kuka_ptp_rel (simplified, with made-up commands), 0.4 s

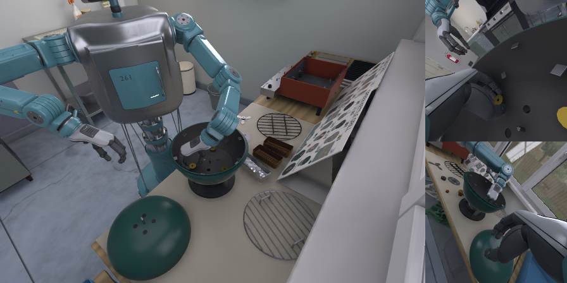R joints 105 54 -108 113 88 -35 3, 479 -139 1003, 6 8 -99, 54 84 10, 33, tips 15 23 124, 23 71 125, 7 71 125. L joints 63 22 -52 65 90 -83 -73, 524 99 903, 0 -6 -100, 22 97 -6, 22, tips 16 -30 123, 24 -67 125, 6 -66 125. Torso joints 326. Base. Camera 1033 8 1492, -69 23 -68, 37 93 -5

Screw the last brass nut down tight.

R: PTP_REL {A1 0.08, A2 0.06, A3 0.07, A4 -0.03, A5 0.22, A6 -0.08, A7 -0.18}
R: GRIP(32.8)
L: PTP_REL {A1 -10.29, A2 9.02, A3 3.11, A4 27.37, A5 -26.20, A6 15.65, A7 57.72}
L: GRIP(25.3)
L: SET_thumb({thumb_x -0.1, thumb_y 1.3, thumb_z -0.2})
L: SET_index({index_x 0.0, index_y -0.5, index_z -0.1})
L: SET_middle({middle_x 0.1, middle_y -1.5, middle_z 0.0})
SET_torso({t1 -0.9})
